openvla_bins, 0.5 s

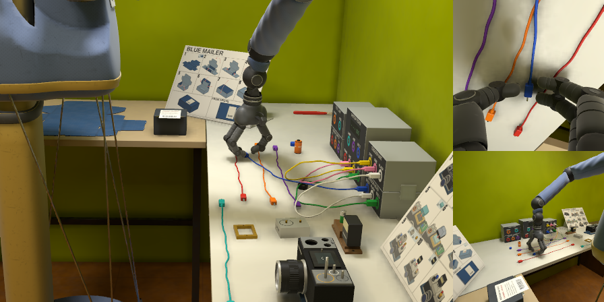R 69 7 2005, -7 91 40, -91 11 -41, 26, tips 0 -25 158, 15 24 160, -15 24 160. Base. Camera 640, 3 -95 -31

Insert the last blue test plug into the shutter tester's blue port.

127 137 131 128 128 128 40 128 130 127 128 126 128 128 126 128 128 128 128
